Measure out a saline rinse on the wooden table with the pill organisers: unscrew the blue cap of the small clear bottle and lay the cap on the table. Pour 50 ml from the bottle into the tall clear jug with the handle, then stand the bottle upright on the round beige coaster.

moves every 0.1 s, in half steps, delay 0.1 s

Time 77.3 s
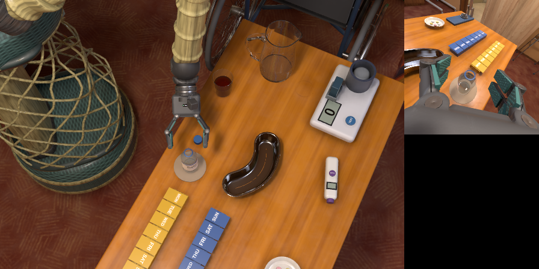C565 R481872416502558419400500498090e487723474

R499452506524502500500e442412444
R502472501515500500500
R501486503506500501500
hold
hold
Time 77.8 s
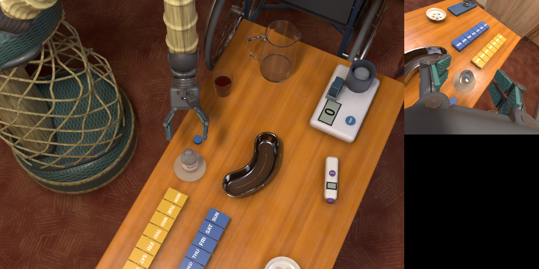C565 R481863418501571429400500499090e474702464

hold
hold
hold
hold
hold
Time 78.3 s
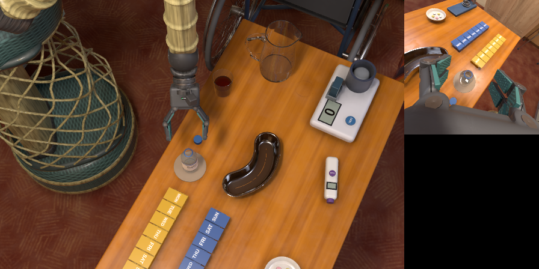C565 R481863418501571429400500499090e474702465

hold
hold
hold
hold
hold
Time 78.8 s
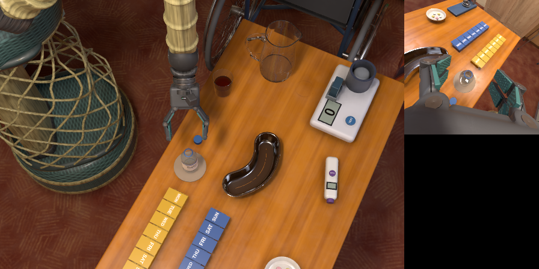C565 R481863418501571429400500499090e474702465

hold
hold
hold
hold
hold
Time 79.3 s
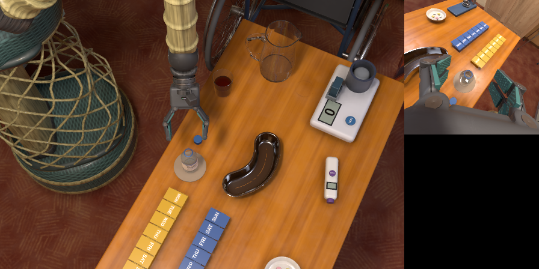C565 R481863418501571429400500499090e474702465

hold
hold
hold
hold
hold
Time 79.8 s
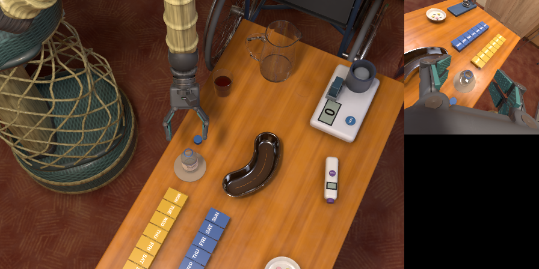C565 R481863418501571429400500499090e474702465

hold
hold
hold
hold
hold
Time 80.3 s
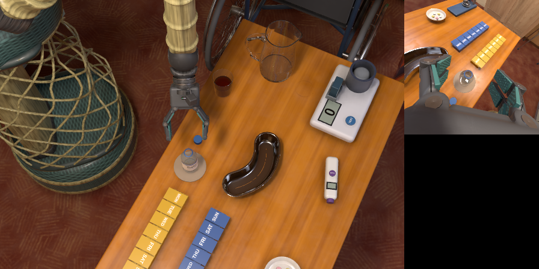C565 R481863418501571429400500499090e474702465

hold
hold
hold
hold
hold
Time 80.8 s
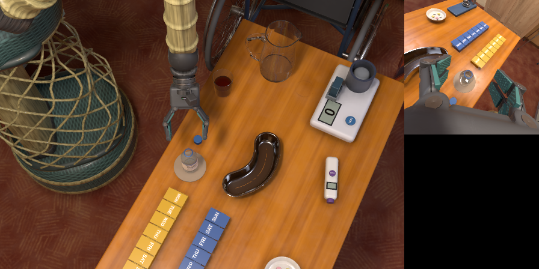C565 R481863418501571429400500499090e474702465

hold
hold
hold
hold
hold
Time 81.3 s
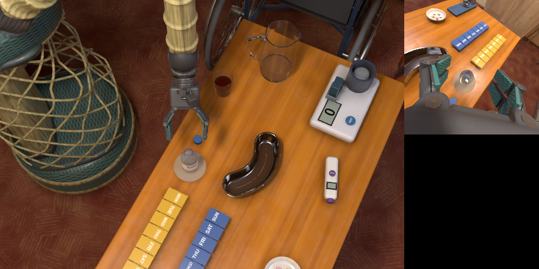C565 R481863418501571429400500499090e474702465

hold
hold
hold
hold
hold
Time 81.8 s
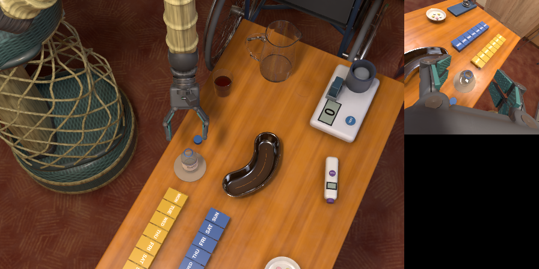C565 R481863418501571429400500499090e474702465

hold
hold
hold
hold
hold
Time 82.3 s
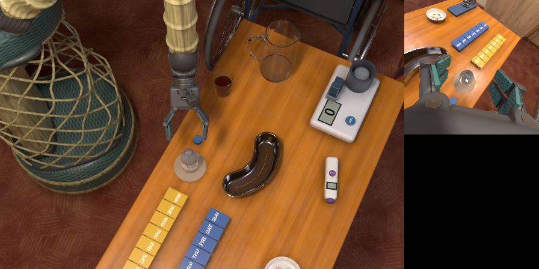C565 R481863418501571429400500499090e474702465

hold
hold
hold
hold
hold
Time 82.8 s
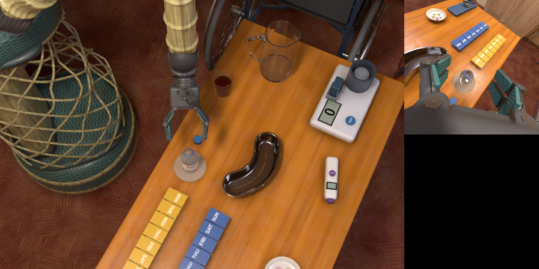C565 R481863418501571429400500499090e474702465

hold
hold
hold
hold
hold
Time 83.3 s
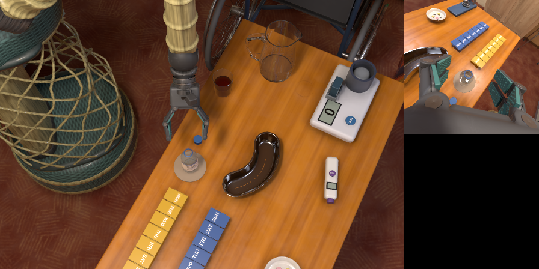C565 R481863418501571429400500499090e474702465

hold
hold
hold
hold
hold
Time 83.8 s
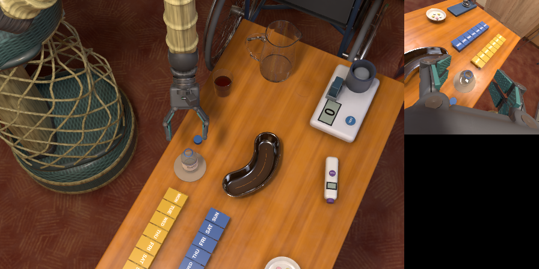C565 R481863418501571429400500499090e474702465

hold
hold
hold
hold
hold
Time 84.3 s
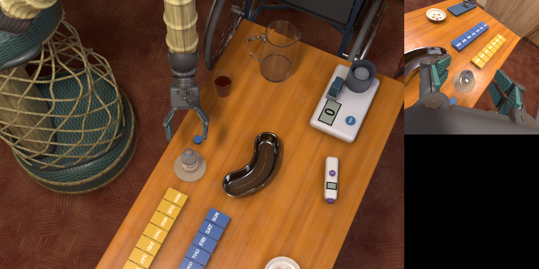C565 R481863418501571429400500499090e474702465

hold
hold
hold
hold
hold
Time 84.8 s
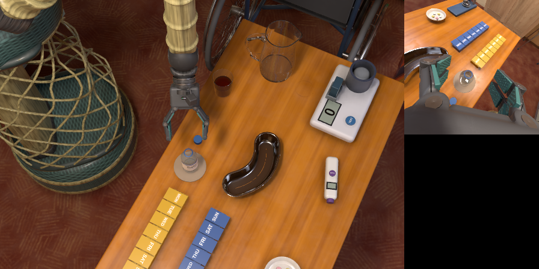C565 R481863418501571429400500499090e474702465

hold
hold
hold
hold
hold
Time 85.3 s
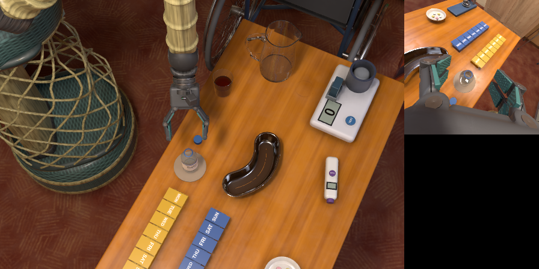C565 R481863418501571429400500499090e474702465

hold
hold
hold
hold
hold
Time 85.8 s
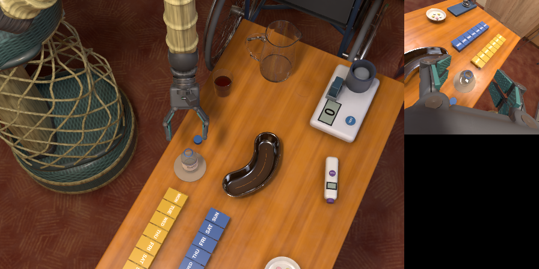C565 R481863418501571429400500499090e474702465

hold
hold
hold
hold
hold
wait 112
done
